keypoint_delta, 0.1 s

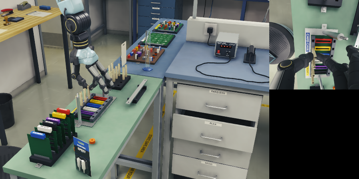R -206 637 1272, 8 100 -3, 94 -9 -34, 4, tips 0 -13 174, 30 100 175, 0 14 178, -30 100 175. Camera 1470, 0 46 89, 100 0 0

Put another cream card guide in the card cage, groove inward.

R499500499496501503504500500t500499500i500500500m500499499r500500500
